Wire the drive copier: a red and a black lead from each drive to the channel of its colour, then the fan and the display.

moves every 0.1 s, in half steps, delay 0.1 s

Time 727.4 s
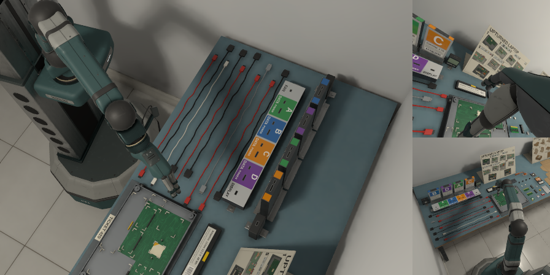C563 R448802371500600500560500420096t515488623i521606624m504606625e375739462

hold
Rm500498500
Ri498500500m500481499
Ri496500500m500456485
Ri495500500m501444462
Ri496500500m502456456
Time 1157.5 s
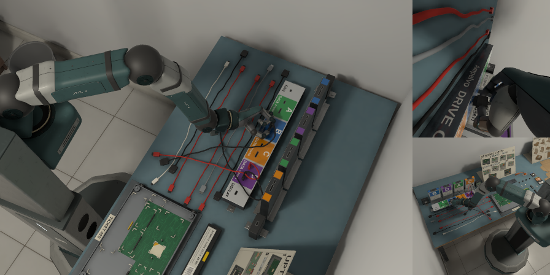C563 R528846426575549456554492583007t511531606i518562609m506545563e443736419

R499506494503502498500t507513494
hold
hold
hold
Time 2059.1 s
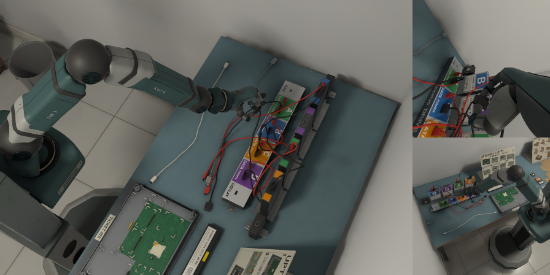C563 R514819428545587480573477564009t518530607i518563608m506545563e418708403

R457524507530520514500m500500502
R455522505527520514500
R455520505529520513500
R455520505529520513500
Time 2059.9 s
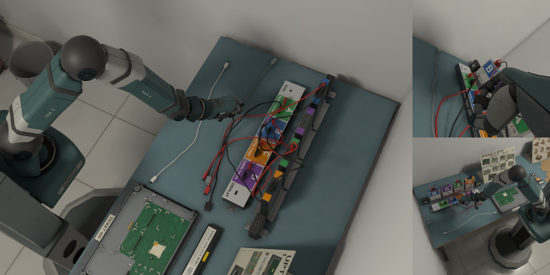C563 R494828432525596509593474526009t518530607i518563608m506545566e416706404

R456514502527522514500
R456512502527522514500
R454512501527522514500
R456512500527522514500
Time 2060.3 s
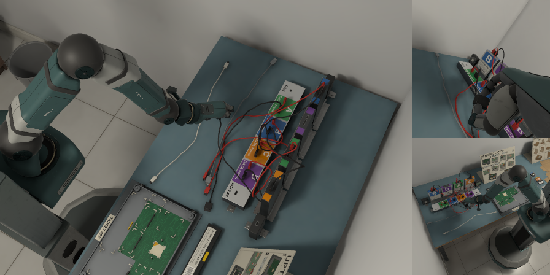C563 R484830433518595525598480506009t518530607i518563608m506545566e415705404

R456516500527524514500
R459524500526522513500
R469546500519518510500
R479564499513512507500
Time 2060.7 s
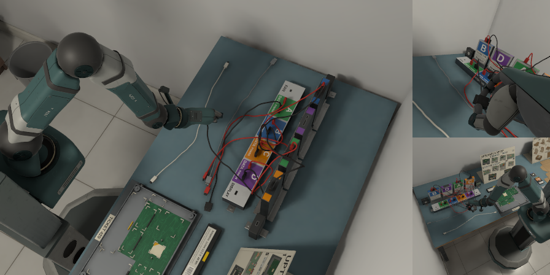C563 R475835433515590540599490486009t518530607i518563608m506545566e417708406

R487564500508506504500
R494552499
R497530500500500500500
hold
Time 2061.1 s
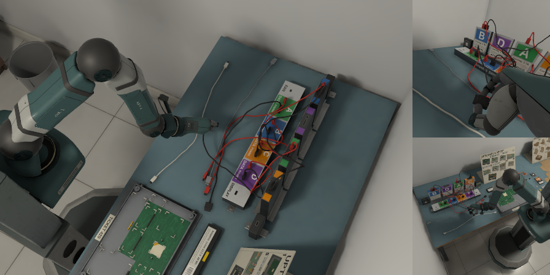C563 R473847434514589544598493482009t518530607i518563608m506545566e424717409

hold
hold
hold
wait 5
R520522489500504500500
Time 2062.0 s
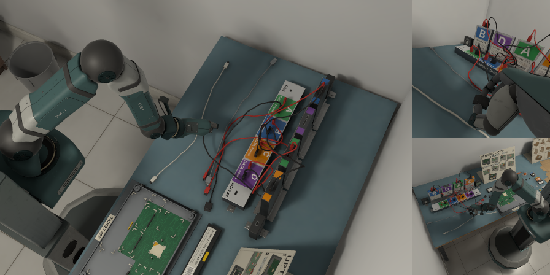C563 R473847434514589544598493482009t518530607i518563608m506545566e424717409

R533544481500508500500
R526552484
R511542491t500504499i501494497
R502522496t500503499i501495497
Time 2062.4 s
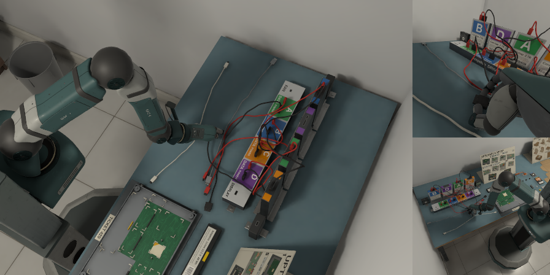C563 R477856431515589543597494479009t518530607i518563608m506545566e430726408

hold
hold
R500500500
Rt500503499i500497499
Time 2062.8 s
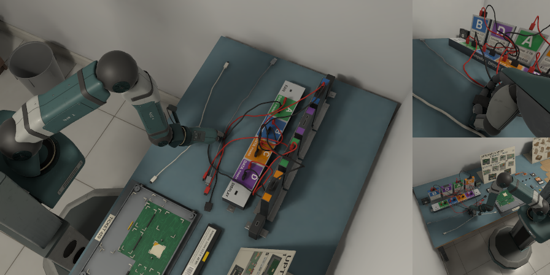C563 R478857431516589543597493478009t518529607i518563608m506545566e430727408

Rt500501500i500499500
Rt500499500i500501500
Rt500496501i500503500
Rt500495500i500505500
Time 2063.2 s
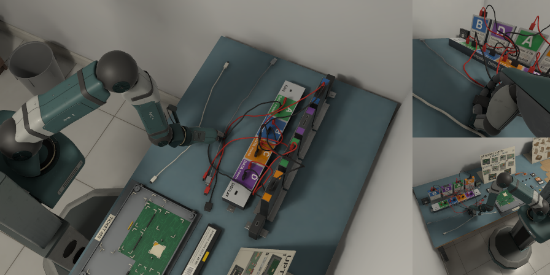C563 R478857431516589543597493478011t518528607i518565608m506545566e430727408

Rt499493500i499507499m500499504
Rt498495499m500500506
Rt499498499i499502500m500500506
Rt499500499m500500505
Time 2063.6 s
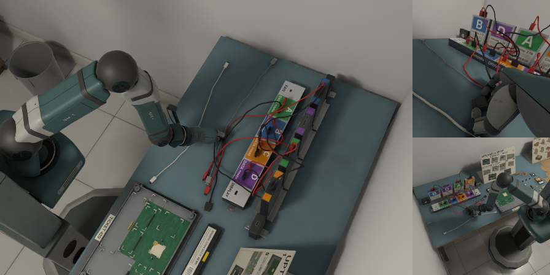C563 R478857431516589543597493478021t517522607i517571607m506544571e430727408

hold
Rt500501500
Rm500500501
hold
Rt500501500
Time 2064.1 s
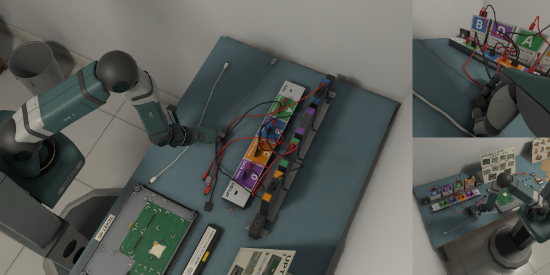C563 R478857431516589543597493478019t517523607i517570608m506544574e430727408

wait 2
R500502500490490500500t500498500i500502500
R501504502479480499500
R501504502473474499500t499498500
R501504502473474499500
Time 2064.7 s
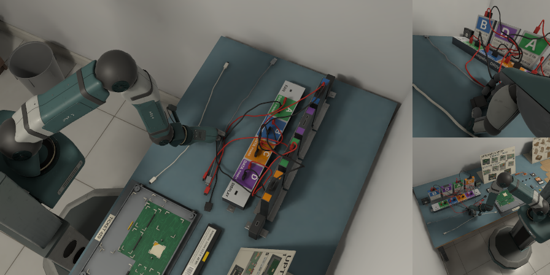C563 R478858431512593535599491488020t519522606i517572608m506544574e430725408

R500504500474474500500
R500504500474474500500t497498501
R500504500476474499500t496498501
R500504500476472499500
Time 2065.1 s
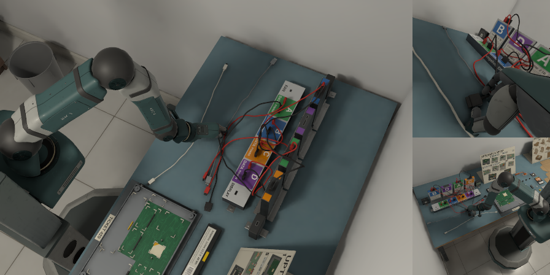C563 R478858430507598519599491509021t519522606i517572608m506544574e428723408

R502502499476472499500t496498502
R502502499476472499500
R502500499476472499500
R502498499476472499500
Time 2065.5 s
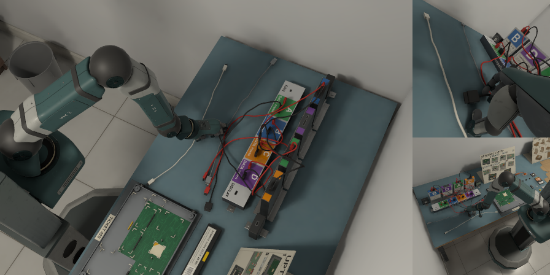C563 R478858429506600503595494530022t515521607i517572608m506544574e427722409

R502496499476472499500
R502494499479474499500t501500500
R502496499487484500500t502501499
hold
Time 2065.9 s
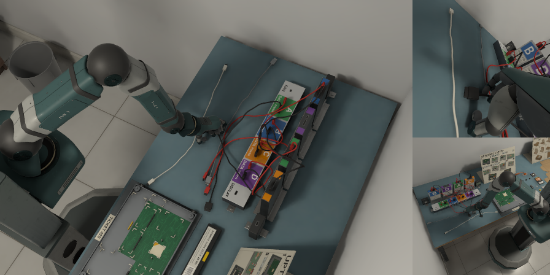C563 R478857428507599488588500548023t515520607i517572608m506544574e426720409

hold
R500500500500500500500
R500498503499498498500t500501500i500499500
R498486507496492495500
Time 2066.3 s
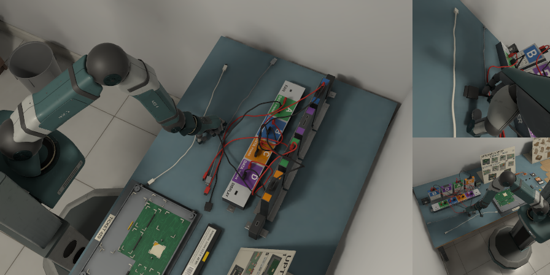C563 R479857428507599487587500550022t516521606i517572608m506544574e426720409

R498476510492484493500
R494482512490480490500
R493492513487476487500
R493500513484474487500
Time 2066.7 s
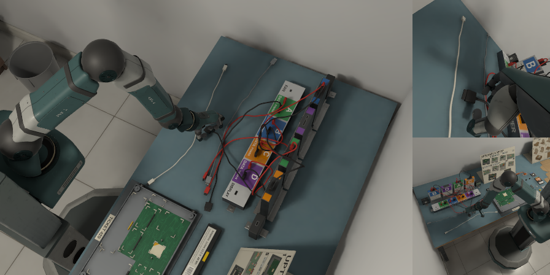C563 R478853430517597481579498561021t516522607i517571608m506544574e424718410

R493502511484474487500
R492502512486474486500
R492500512486476486500
R492498512486476486500
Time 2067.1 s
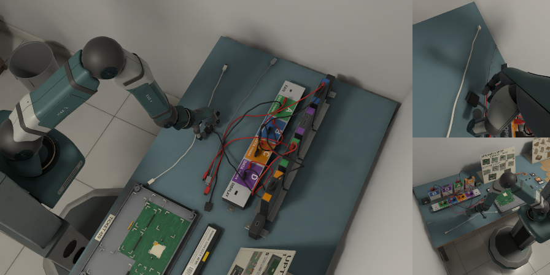C563 R477853432531592475566498575021t516522607i517571608m506544574e424719413

R493498511486476486500
R496500508491486492500
hold
R500500500500500500500
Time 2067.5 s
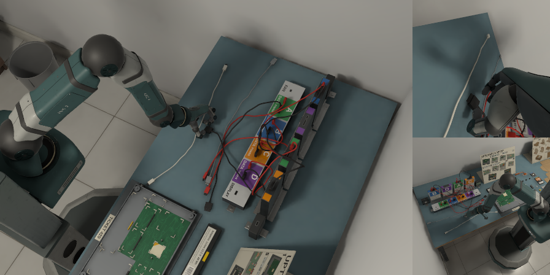C563 R476853434539588473557500582021t516522607i517571608m506544574e423719414

hold
R500502500i500499500
R503510497t500502499i500497499m500500499
R507518497t501501500i500499500m500500501
R509520495500502500500t501502499i501498499m500500499
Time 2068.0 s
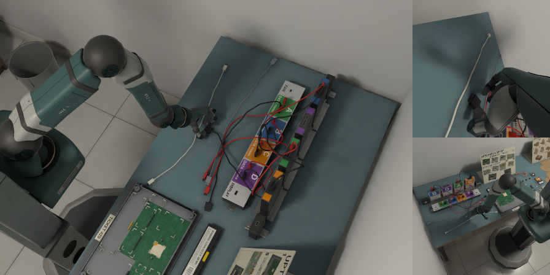C563 R477855433539588473557500582018t516523606i517569607m506544574e425721414

R506518495t501501500i500501500m500500501
hold
R502504499
hold
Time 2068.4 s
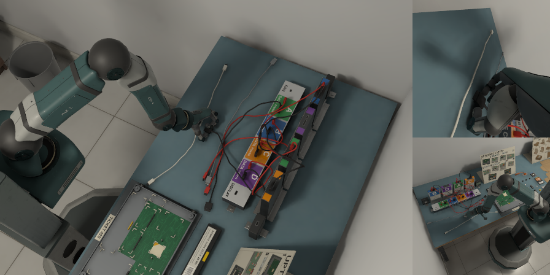C563 R478858433539588473558500582018t517524606i517570607m506544575e426723414

Rt500505500i500495500
hold
hold
Ri500495500
hold
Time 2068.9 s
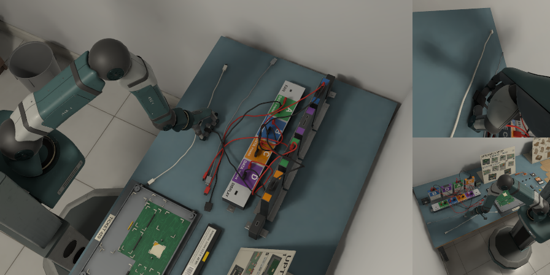C563 R478857433539588473558500582011t517528606i517566607m506544575e426723414

Rt500497500i501495500
Rt500499500i500499500m500500499
Rt500501499i500499499m500500497
hold
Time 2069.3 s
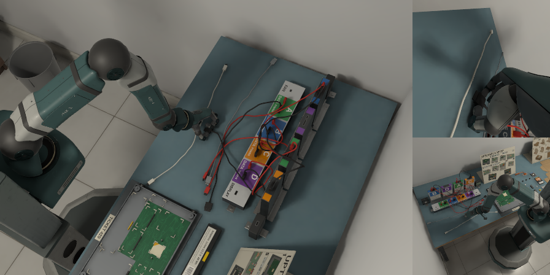C563 R478857433539588473558500582011t517527606i518563608m506544574e426723414

R500500500t500504499i500498499m500500497
Rt500502500i500498500m500500497
Rm500500497
Rm500500497
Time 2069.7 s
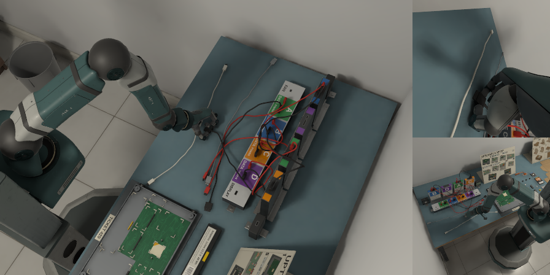C563 R478857433539588473558500582009t517529606i518563607m506544570e426723414

hold
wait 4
R502502499
hold
hold
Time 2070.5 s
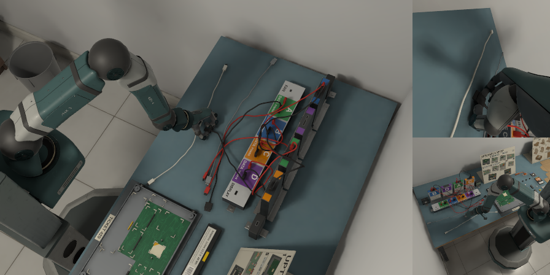C563 R478857433539588473558500582009t517529606i518563607m506544568e426723414

hold
R502502499503504503500
R502502499510516512500
R503502497515524519500
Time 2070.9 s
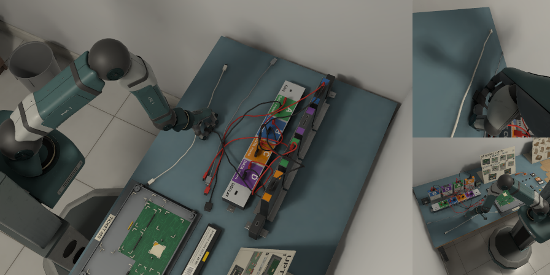C563 R478858433534590474562499579009t517529606i518563607m506544568e426723414

R503502497516526520500m500500499
R503502497517528517500
R502502496518528516500t500502499
R502502496517528515500
